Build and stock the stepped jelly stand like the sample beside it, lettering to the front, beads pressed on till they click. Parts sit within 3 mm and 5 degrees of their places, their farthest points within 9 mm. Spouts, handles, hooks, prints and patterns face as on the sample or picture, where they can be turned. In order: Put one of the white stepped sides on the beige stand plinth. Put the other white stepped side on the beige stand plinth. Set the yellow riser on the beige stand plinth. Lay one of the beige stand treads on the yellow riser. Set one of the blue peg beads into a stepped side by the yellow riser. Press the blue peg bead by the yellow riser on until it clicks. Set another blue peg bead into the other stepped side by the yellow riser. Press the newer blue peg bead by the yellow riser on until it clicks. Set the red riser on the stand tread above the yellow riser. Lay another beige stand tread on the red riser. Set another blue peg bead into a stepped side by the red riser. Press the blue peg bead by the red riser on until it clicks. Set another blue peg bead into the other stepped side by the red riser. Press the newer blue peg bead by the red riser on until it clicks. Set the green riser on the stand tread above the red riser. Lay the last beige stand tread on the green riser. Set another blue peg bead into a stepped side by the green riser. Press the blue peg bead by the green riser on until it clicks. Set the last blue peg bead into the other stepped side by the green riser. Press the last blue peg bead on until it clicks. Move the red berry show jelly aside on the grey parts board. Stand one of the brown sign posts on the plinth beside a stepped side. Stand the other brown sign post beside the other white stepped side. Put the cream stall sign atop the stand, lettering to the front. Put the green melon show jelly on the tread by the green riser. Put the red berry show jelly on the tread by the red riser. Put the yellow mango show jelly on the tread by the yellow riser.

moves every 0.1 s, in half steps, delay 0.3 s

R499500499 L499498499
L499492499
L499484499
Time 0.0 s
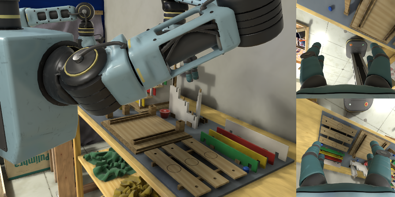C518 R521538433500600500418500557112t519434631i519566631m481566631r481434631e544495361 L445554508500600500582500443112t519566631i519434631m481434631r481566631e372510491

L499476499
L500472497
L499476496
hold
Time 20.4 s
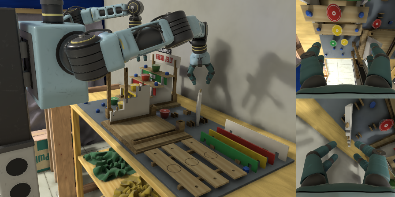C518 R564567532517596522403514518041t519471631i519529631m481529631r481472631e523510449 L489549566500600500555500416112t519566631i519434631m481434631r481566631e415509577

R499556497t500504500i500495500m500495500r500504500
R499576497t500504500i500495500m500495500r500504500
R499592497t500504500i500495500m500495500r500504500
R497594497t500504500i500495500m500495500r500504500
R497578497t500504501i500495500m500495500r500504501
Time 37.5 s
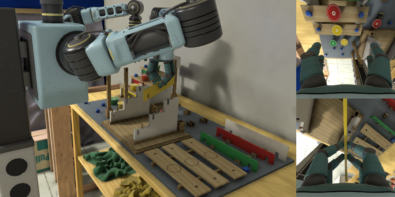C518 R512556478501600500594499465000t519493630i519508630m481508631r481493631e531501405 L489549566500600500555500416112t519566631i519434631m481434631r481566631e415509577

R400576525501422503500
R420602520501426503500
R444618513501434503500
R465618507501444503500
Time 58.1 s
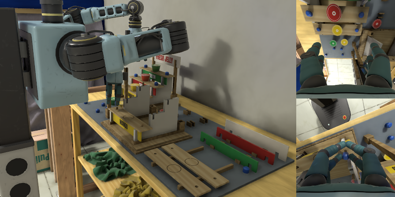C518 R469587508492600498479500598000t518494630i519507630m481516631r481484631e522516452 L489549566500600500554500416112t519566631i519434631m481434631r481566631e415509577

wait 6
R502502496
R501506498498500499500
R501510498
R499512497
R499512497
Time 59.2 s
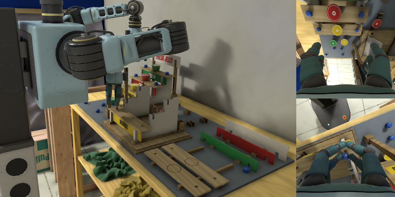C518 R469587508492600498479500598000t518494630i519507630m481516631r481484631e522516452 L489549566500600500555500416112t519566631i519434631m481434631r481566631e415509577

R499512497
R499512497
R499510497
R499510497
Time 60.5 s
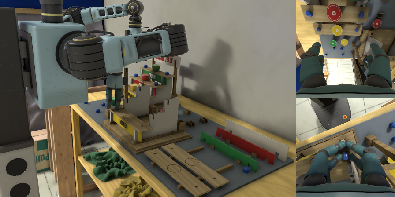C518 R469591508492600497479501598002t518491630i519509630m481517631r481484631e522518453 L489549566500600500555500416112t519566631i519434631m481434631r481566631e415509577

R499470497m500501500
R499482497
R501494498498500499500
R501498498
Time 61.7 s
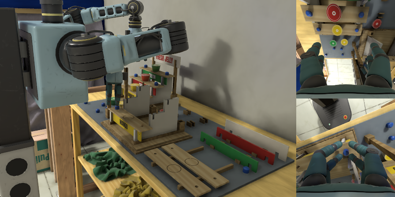C518 R469586508492600496479502598011t518486631i519514631m481515631r481485631e522516453 L489549566500600500555500416112t519566631i519434631m481434631r481566631e415509577

Rt500506500i500494500m500495500r500505500
R499500497m500495500r500505500
R499502497m500495500r500505500
R499504497t500505498i500493497m500496498r500504498
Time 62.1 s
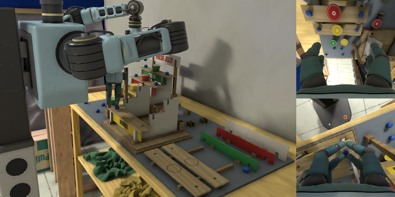C518 R469586508492600496479502598000t518493632i519507632m481509631r481491631e522516453 L489549566500600500555500416112t519566631i519434631m481434631r481566631e415509577

R499506497m500496498r500504498
R499510497t500504498i500494497
R499512497t500504498i500493497m500496498r500505498
R501516498i500492497m500495498
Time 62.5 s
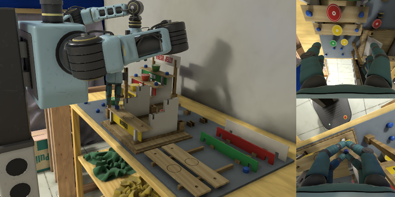C518 R469587508492600496479502598000t518495632i519507632m481507631r481493631e522516453 L489549566500600500555500416112t519566631i519434631m481434631r481566631e415509577

R501520498t500506498
R501526498t500505498r500506498
R499528497
R500524496
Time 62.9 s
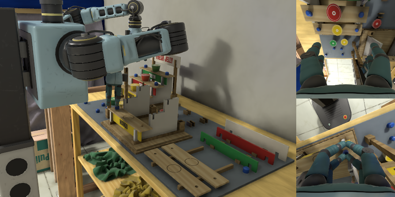C518 R469588508493600497479501598000t518495632i519507632m481507631r481493631e521517453 L489549566500600500554500416112t519566631i519434631m481434631r481566631e415508577

R502506496t500504498i500493497
R502492496
R501488498
hold
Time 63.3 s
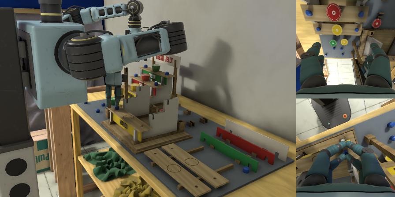C518 R469588508494600497479501598000t518495632i519507632m481507630r481493630e521517454 L489549566500600500554500416112t519566631i519434631m481434631r481566631e415509577

Rt500503498i500494497r500505498
Rt500502498
Ri500495497
Rm500496498r500504498 L497500497t500494500i500506500m500506500r500494500
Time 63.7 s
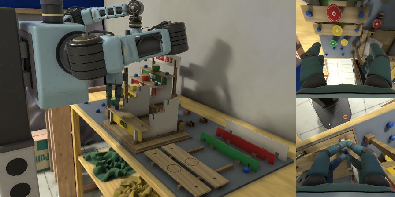C518 R469587509493600496479502598000t518494632i519507632m481507631r481494631e522516453 L489549566500600500555500416112t519566631i519434631m481434631r481566631e415509577

R499498497t500497499i500501498m500501499r500499499 L490506493t500488500i500512500m500512500r500488500
R500496496t500488500i500512500m500510500r500490500 L475514487500498500500t500488500i500512500m500512500r500488500
R502486494t500482500i500519500m500516500r500484500 L451530477499496502500t500489500i500511500m500511500r500489500
R508474491501502498500m500515501r500484501 L430544470499492502500t500489500i500511500m500511500r500489500
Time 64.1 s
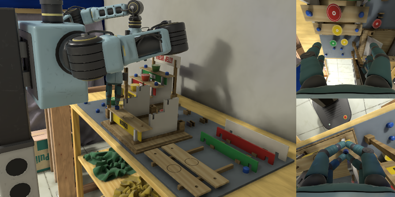C518 R469587509492600496479502598000t518493631i519506631m481507631r481494631e522516453 L489549566500600500555500416106t519561631i519439631m481439631r481561631e414509577

R529460482501510498500i500511500r500489500 L412558462497490503500t500489500i500511500m500511500r500489500
R556450472501518498500i500504500r500495500 L403566458497488503500t500489500i500511500m500511500r500489500
R583448459499526497500m500502500e536466426 L404578459496486505500t500489500i500511500m500511500r500489500
R598450449499532497500t500501500 L411588459495484507500t500489500i500511500m500511500r500489500
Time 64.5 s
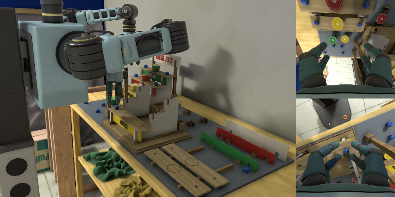C518 R471583508493600497480502598031t518476631i519523631m481521631r481478631e523514451 L479556562500600499558500418078t519546631i519452631m481452631r481548631e405512579

R607456444497538497500 L422602464495482507500t500488500i500511500m500511500r500489500
R612460442498544495500i500499500 L433610469495482507500t500489500i500512500m500512500r500488500
R614462442498548495500t500501500 L447618477496484505500t500495500i500506500m500506500r500490500
R614464442498550495500 L458622482496486505500t500496500i500505500m500505500r500495500
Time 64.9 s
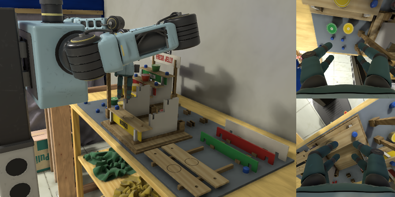C518 R486575500494600498498502600032t518476631i519524631m481523631r481477631e529509436 L463571555497600497565499424053t519533631i519464631m481464631r481536631e391519579

R614464442498550495500i500499500 L471620486498488504500t500497499i500504499m500504499r500497499
R615466440498550495500e505492413 L481610489498490504500t500492498i500511497m500511497r500491497e506518502
R615466440498548495500e499488417 L490586493t500499500i500503500m500503500r500498500
R615466440498548495500 L494558498500496500500t500502500
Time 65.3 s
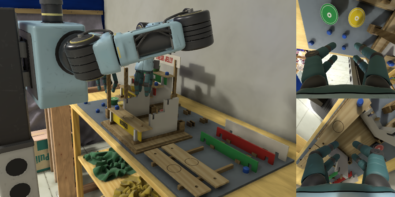C518 R506568491495600499526502597030t518477631i519524631m481523631r481477631e533508419 L455592552495600494571500430039t519526631i519471631m481471631r481528631e386525578

R614464442500546496500 L499530497t500504501
R613464444500542496500 L499512497
R606468445500536496500 Lm500499500
R597470450500530496500
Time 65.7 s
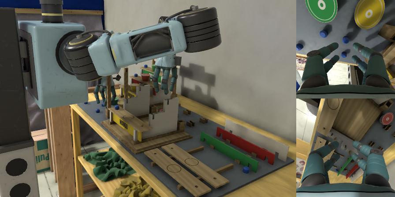C518 R525562481497600500552501586030t518477631i519523631m481523631r481477631e533507405 L454604552494600493574500432035t519526631i519475631m481475631r481525631e388527578

R576476461499520497500
R554484471499512497500
R529492484499506497500
R512496492
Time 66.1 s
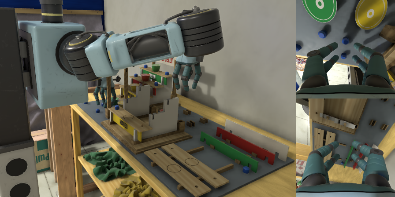C518 R542557473499600501567500575030t518477631i519523631m481523631r481477631e532507397 L454604551494600494574500432036t519526631i519474631m481474631r481526631e388527578

hold
hold
hold
hold
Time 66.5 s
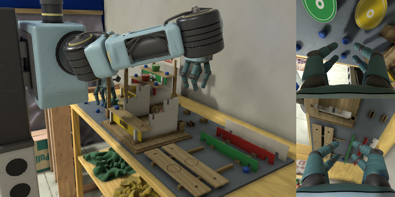C518 R546556471500600500569500573030t518477631i519523631m481523631r481477631e531508396 L454604552494600494574500432036t519526631i519474631m481474631r481526631e388527578

hold
R498500499
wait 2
L498510499t500495500i500506500m500505500r500494500
L500520500
L500528500t500495500m500505500
L500528500t500495500i500506500m500505500r500494500
Lt500495500i500506500m500505500r500494500
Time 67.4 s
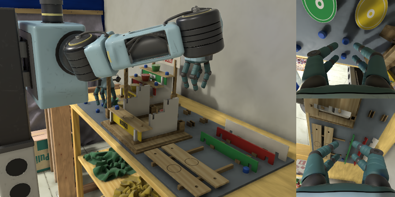C518 R546556471500600500569500573030t518477631i519523631m481523631r481477631e532508396 L454606552494600494574500432029t519523631i519478631m481477631r481522631e388528578

Lt500495500i500506500m500505500r500494500
Lt500495500i500506500m500505500r500494500
L499500497t500499500i500501500m500505500r500494500
Lm500505500r500494500
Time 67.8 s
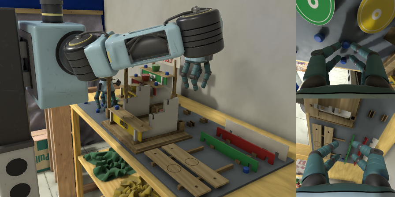C518 R546556471500600500569500573030t518477631i519523631m481523631r481477631e532508396 L454609552494600494574500432018t519518631i519484631m481482631r481516631e389529578

Lm500505500r500494500
L498500499m500505500r500494500
Lm500505500r500494500
Lm500505500
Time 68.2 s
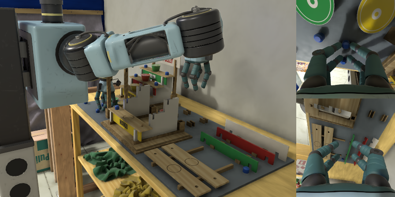C518 R546556471500600500569500573030t518477631i519523631m481523631r481477631e532508396 L454609552494600494574500432017t519517631i519484632m481487631r481510631e389529579

Lm500505500
Lt500497499i500505498m500504498r500496498
L498496499t500493498i500512496m500509496r500490495
L498484499t500489496i500517493m500514492r500484491
L499462497t500488496i500518493m500515492r500484491
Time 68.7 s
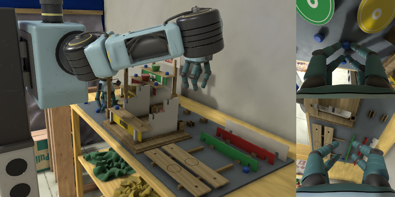C518 R546556471500600500569500573030t518477631i519523631m481523631r481477631e532508396 L454609552494600494574500432017t519517631i519484632m481492632r481506632e389529578

L499430497500502500500m500515492r500484491
L500400496t500489496
L501376494500504500500
L502364490500506500500
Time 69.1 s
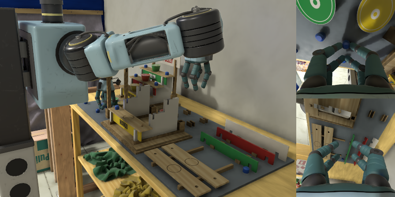C518 R546556471500600500569500573030t518477631i519523631m481523631r481477631e532508396 L454606552494600494574500432014t519515631i519486631m481493631r481504631e388528578

L506358487499506502500
L507356483499506502500
L510356476499508502500e529454504
L513360469499508502500
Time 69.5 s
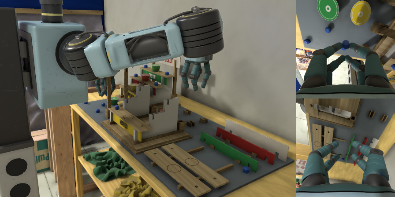C518 R546556471500600500569500573030t518477631i519523631m481523631r481477631e532508396 L455585551495600494572500430014t519515631i519486631m481493631r481504631e385523578

L519368456499508502500
L524384443499508502500
L533414427
L538446416500506500500
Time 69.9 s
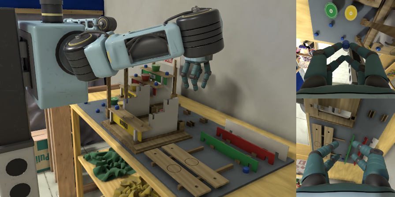C518 R546556471500600500569500573030t518477631i519523631m481523631r481477631e532508396 L457561547494600494569500427014t519515631i519486631m481493631r481504631e391516578

L546488404500506500500e594456488
L549518395498508499500e604464481
L553542386497508501500e615472475
L556552380498508499500
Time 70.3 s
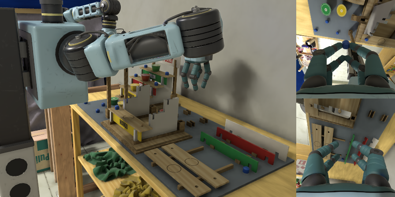C518 R546556471500600500569500573030t518477631i519523631m481523631r481477631e532508396 L462547535494600495566500425014t519515631i519486631m481493631r481504631e405507577

L557558378498508499500
L557560378498508499500
L555560378498508499500
L555560378497508497500e617506424
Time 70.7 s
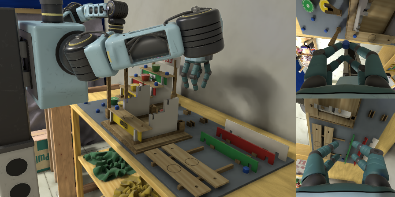C518 R546556471500600500569500573030t518477631i519523631m481523631r481477631e532508396 L472554516493600496562501422014t519515631i519486631m481493631r481504631e425503572

L555558378497508497500
L555560378497508497500
L556562380
L554566384499506497500
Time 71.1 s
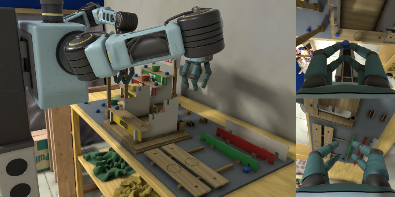C518 R546556471500600500569500573030t518477631i519523631m481523631r481477631e532508396 L482564496492600496558501419014t519515631i519486631m481493631r481504631e446504560

L550570393
L543572405499504497500
L529566432
L517554460497502497500
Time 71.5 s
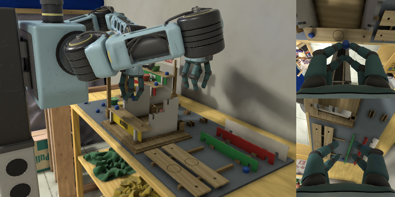C518 R546556471500600500569500573030t518477631i519523631m481523631r481477631e532508396 L492575476492600496555501416014t519515631i519486631m481493631r481504631e462509542

R495498502 L505534483
hold
hold
hold
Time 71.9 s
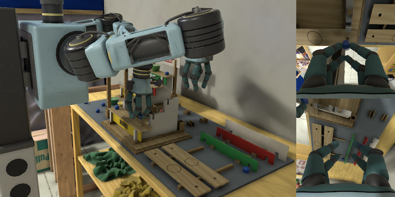C518 R546556471500600500569500573030t518477631i519523631m481523631r481477631e532508396 L497585465492600496554501416014t519515631i519486631m481493631r481504631e467514533

L498500499
hold
hold
hold
hold
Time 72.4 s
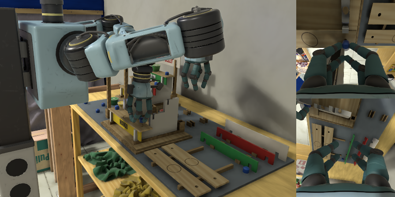C518 R546556471500600500569500573030t518477631i519523631m481523631r481477631e532508396 L497587464493600495554500416014t519515631i519486631m481493631r481504631e467515533

hold
L497500503
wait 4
L497502501
L497506503
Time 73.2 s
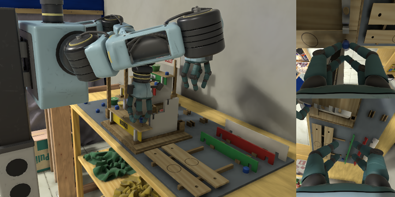C518 R546556471500600500569500573030t518477631i519523631m481523631r481477631e532508396 L497587465493600495554500416014t519515631i519486631m481493631r481504631e467515533

L497510503502500501500
L497510503
L497510501
L497512501
L497512501
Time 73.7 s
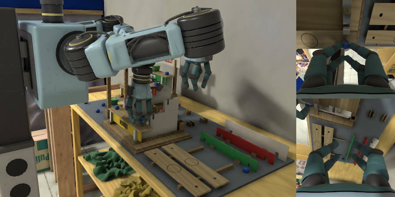C518 R546556471500600500569500573030t518477631i519523631m481523631r481477631e532508396 L497588465492600496554501416014t519515631i519486631m481493631r481504631e467515533

L496512500
L496510500
hold
hold
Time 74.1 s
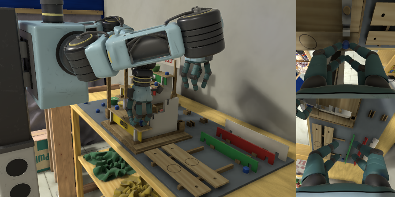C518 R546556471500600500569500573030t518477631i519523631m481523631r481477631e532508396 L497590465492600496554501416014t519515631i519486631m481493631r481504631e467516533

L497500501
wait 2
L498500499t500493498i500511496m500509496r500490495
L497498497t500499499i500502499m500502499r500498499
Lt500502500i500498500m500498500r500502500
L496494498t500504500i500496500m500496500r500504500
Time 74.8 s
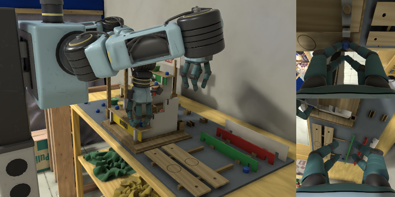C518 R546556471500600500569500573030t518477631i519523631m481523631r481477631e532508396 L497591465492600496554501416014t519515631i519486631m481493631r481504631e467516533

L497480501t500507500i500494500m500490500r500510500
L497468501m500490500r500513500
L497470501t500501500i500498500
Lt500498500
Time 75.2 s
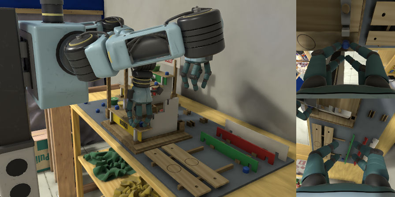C518 R546556471500600500569500573030t518477631i519523631m481523631r481477631e532508396 L497590464492600496554501416022t519519631i519482631m481489631r481508631e467516533

Li500501500
Lr500502500
hold
Lt500496500i500506500m500505500r500495500
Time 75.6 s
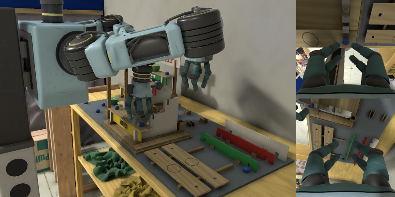C518 R546556471500600500569500573030t518477631i519523631m481523631r481477631e532508396 L497586465492600496554501416025t519520631i519479631m481481631r481519631e467514533

hold
L497498501t500496500i500506500
Lt500495500i500506500m500505500r500495500
L498496499i500506500m500505500r500495500
Lt500495500i500506500m500505500r500495500
